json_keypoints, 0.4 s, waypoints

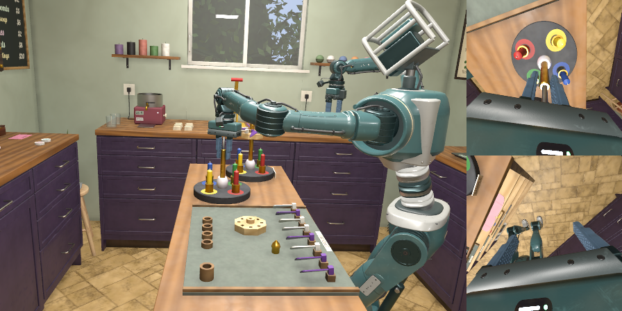R 383 -291 1139, 0 0 -100, 0 -100 0, 110. L 552 290 1029, 0 1 -100, 98 18 0, 25. Base. Camera -249 1377 1368, 56 -80 -24, -81 -58 4
{"right": {"points": [382.6, -290.8, 1259.4, 382.7, -225.9, 1139.4, 382.7, -355.9, 1139.4]}, "left": {"points": [552.5, 288.3, 1149.3, 574.7, 294.0, 1029.3, 530.0, 285.8, 1029.3]}, "base": [0.0, 0.0, 0.000]}

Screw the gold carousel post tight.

{"right": {"points": [382.7, -290.8, 1259.4, 382.8, -225.8, 1139.4, 382.7, -355.8, 1139.4]}, "left": {"points": [553.3, 288.5, 1148.6, 568.5, 297.4, 1028.6, 536.5, 282.6, 1028.6]}}
